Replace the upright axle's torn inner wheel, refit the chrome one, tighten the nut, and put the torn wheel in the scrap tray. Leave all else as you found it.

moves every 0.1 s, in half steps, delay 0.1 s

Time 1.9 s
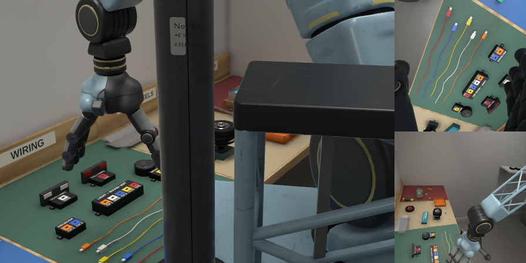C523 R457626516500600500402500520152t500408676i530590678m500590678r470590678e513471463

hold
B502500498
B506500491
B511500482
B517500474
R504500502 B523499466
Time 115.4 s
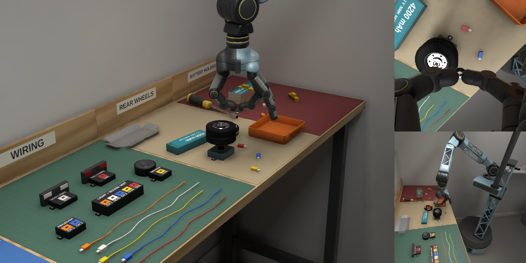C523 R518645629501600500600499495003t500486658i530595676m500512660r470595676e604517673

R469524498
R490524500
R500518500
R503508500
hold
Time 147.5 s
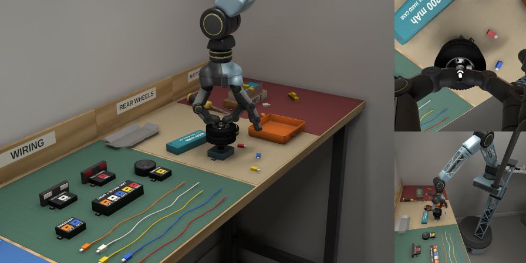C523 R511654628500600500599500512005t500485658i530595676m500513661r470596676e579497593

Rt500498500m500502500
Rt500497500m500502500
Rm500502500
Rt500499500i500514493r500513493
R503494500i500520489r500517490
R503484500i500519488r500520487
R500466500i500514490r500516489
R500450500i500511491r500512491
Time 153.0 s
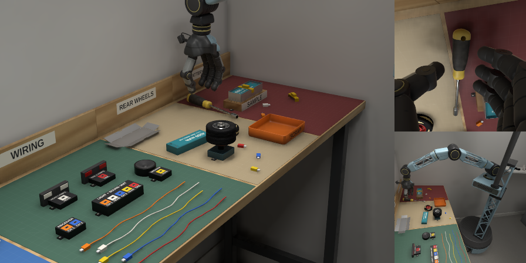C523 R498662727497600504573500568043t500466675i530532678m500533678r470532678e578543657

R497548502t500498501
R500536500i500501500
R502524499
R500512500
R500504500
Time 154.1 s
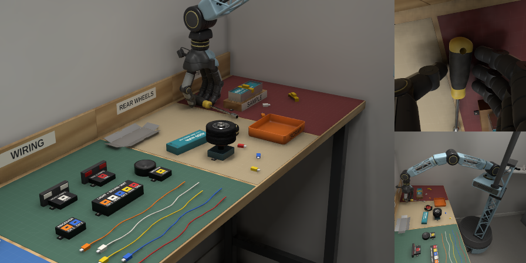C523 R497672728497600504574500567036t500469676i530528678m500528678r470531678e577550658

Rt500505500i500495500m500495500
Rt500502500i500495500m500495500r500495500
Rt500499500i500495500m500500501r500495500
Ri500499500m500501500r500495500
Ri500501500r500495500
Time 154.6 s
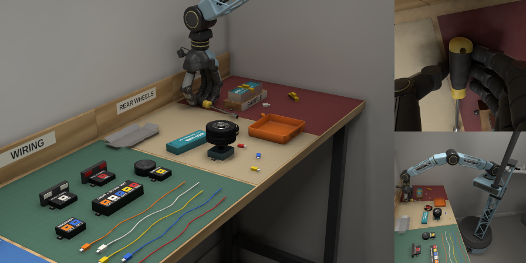C523 R497672728497600504574500567031t500470676i530523678m500525679r470527678e577550658

Rr500495500
Rr500495500
Rr500495500
Rr500495500
Rr500494500
Rr500494500
Rr500494500
Rr500493500
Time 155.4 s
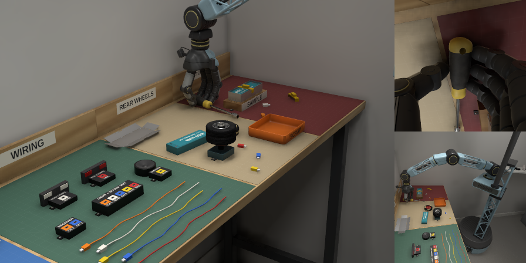C523 R497671728497600504574500567032t500470676i530524678m500526678r470521679e577550658

Rt500502500i500499500m500499500r500497499
Rt500513496i500493498m500493498r500493497
Rt500523492i500488496m500488496r500488495
Rt500527488i500485495m500486495r500484494
Rt500526489
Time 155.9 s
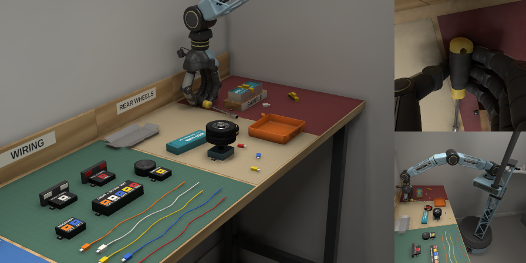C523 R497672728497600504574500567026t500474675i530522678m500523677r470519678e577550658

Rt500526489m500486496r500484494
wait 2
R499486498
R499466496
R497438482502500503500
R495420465505498504500
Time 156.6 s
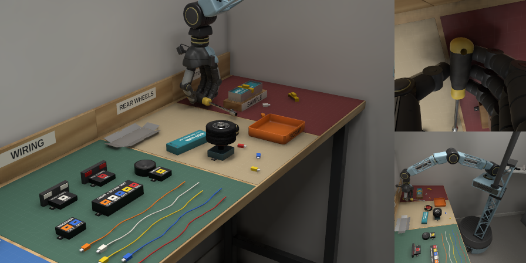C523 R497665726496600504574500567026t500474675i530522678m500523678r470519678e578543656

R488408445507494507500
R481408432511492509500
R478420425516492516500
R475436417519490521500
R478444413523490525500
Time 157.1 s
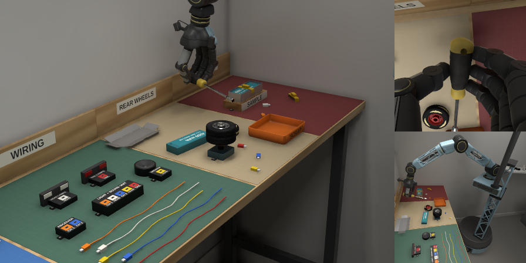C523 R491644708482597516569500572026t500474675i530522678m500523678r470519678e580513638

R478442410525488529500
R486440407526488533500
R490440407525488536500
R498444408527486538500
R504448409525486536500
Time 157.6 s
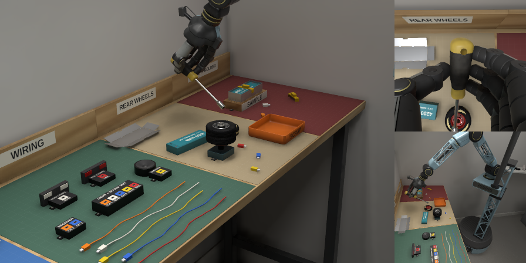C523 R487628684451580535560502580026t500474675i530522678m500523678r470519678e588490616

R511448409524486537500
R517442410525486539500
R527438410523486540500
R534434410522486538500e526468450
R539440413521488537500
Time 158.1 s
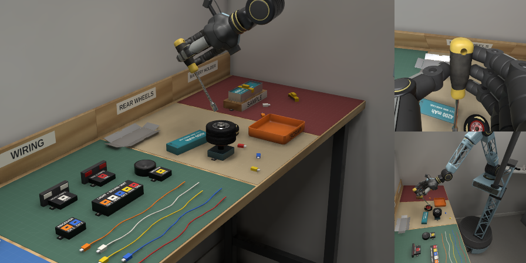C523 R492612660423549541548502588026t500474675i530522678m500523678r470519678e597479601

R544454413519486538500
R549472414517486537500
R555484422515486536500e469528473
R556492423517486534500
R557498425514488534500
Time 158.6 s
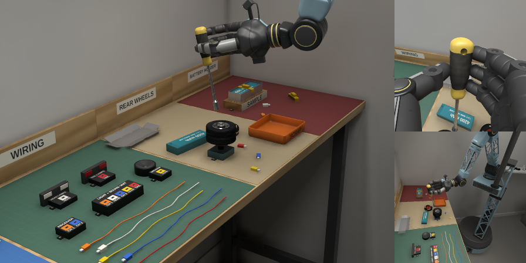C523 R506603637408515536536501593026t500474675i530522678m500523678r470519678e593481592

R555502436512490531500
R537512462507492520500
R512520486e465540493
R498516501e479526495
R497508502501500502500e490514500
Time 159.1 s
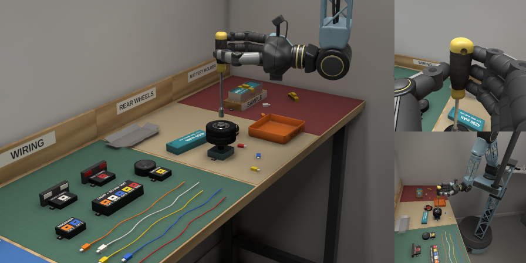C523 R514605627405500531531501595026t500474675i530522678m500523678r470519678e584491589

hold
hold
hold
hold
R503504500502500499500
R502510499
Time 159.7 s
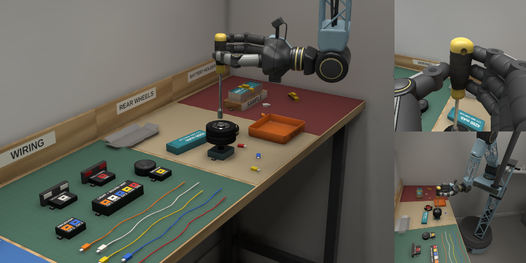C523 R514605628405499531531500595026t500474675i530522678m500523678r470519678e583492590

R502514499503500498500
R500514500i500485495m500485495r500485495
R502508499502502499500
hold
hold
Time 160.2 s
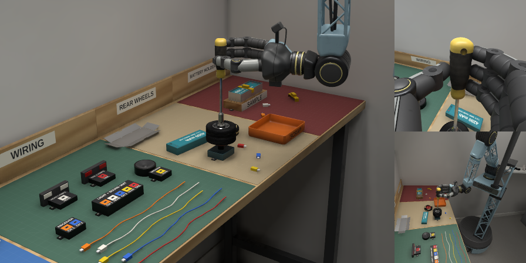C523 R514608627405500532532498595026t500474675i530522678m500523677r470519678e582494589

hold
R500502503
R501504502
R501506502
R500506500
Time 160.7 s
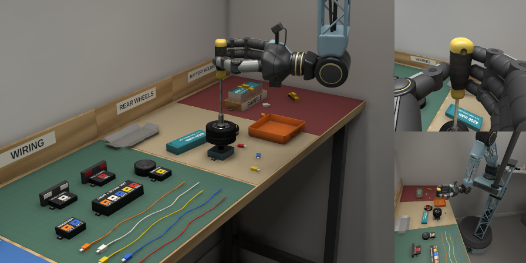C523 R514609628405500532532498595026t500474675i530522678m500523677r470519678e581495590

R500506500
R502506499
R503504500
hold
R500500500
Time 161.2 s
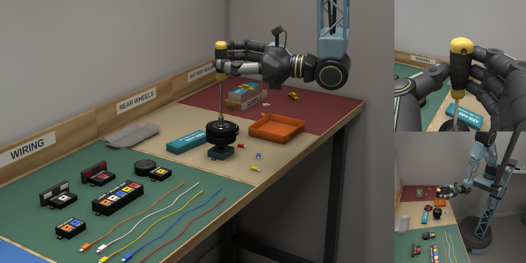C523 R514610628405500532532498595026t500474675i530522678m500523677r470518678e580496590

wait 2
R502500499500506500500
R500500497500514500500
R499500496502526499500e501500467
R497500495502536499500
R497500492500542500500
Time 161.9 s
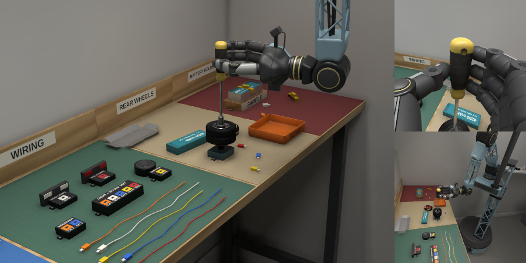C523 R514610627410500544544498590026t500474675i530522678m500523678r470518678e580496584

R497500495500544500500
R497500495500544500500
R497500495500546500500
R495500496500546500500
R495500496500542500500e492518471
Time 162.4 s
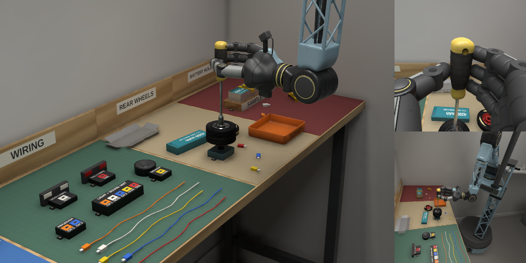C523 R513610626434500575575498566026t500475675i530523678m500524678r470519679e580497577

R496500498502534499500t500524491i500483494m500483494
R499500498502524499500
R498500501500514500500
R501500502
hold
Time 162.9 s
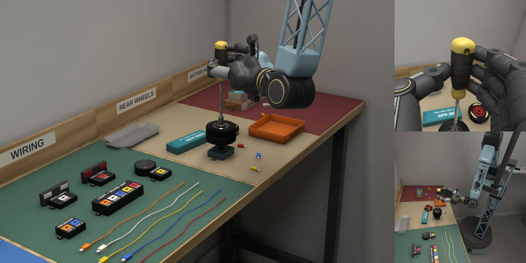C523 R513610626450500587587498550026t500475674i530524679m500525679r470520679e579499574

hold
R502500503500498500500
R502500503500488500500
R503498505500478500500
R506496505500474500500
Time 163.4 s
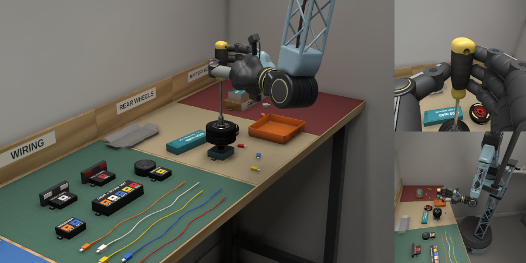C523 R513610626444500583583498556026t500475675i530523679m500525678r470520679e580498575

R505486504500480500500
R503474500500488500500
R503472500
R501476502
R498484501
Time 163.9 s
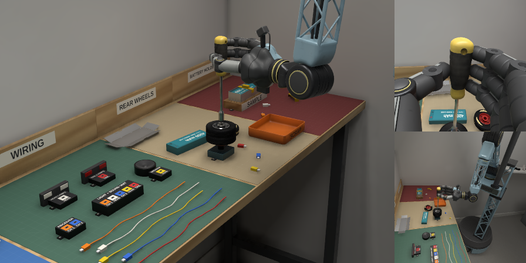C523 R514606627433500574574498567026t500474675i530521678m500523678r470518678e584492578

R500494500
hold
hold
R492490506494498502500
R477484516484496502500
R447492540467490502500
